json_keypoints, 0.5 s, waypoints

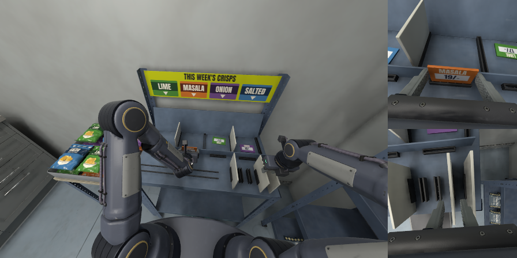R 373 -299 995, 21 0 -98, 0 -100 0, 30. L 502 83 918, 82 0 -57, 0 -100 0, 89. Base. Camera 54 8 1543, 71 7 -70, 10 -99 0
{"right": {"points": [347.9, -299.3, 1112.7, 372.6, -274.3, 995.3, 372.6, -323.9, 995.2]}, "left": {"points": [404.0, 82.4, 986.3, 502.4, 28.2, 917.4, 502.4, 137.1, 917.8]}, "base": [0.0, 0.0, 0.000]}

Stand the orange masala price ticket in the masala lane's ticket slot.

{"right": {"points": [348.1, -299.3, 1112.7, 372.7, -274.3, 995.3, 372.7, -323.9, 995.2]}, "left": {"points": [403.1, 82.8, 983.7, 501.5, 37.1, 914.9, 501.5, 128.9, 915.2]}}
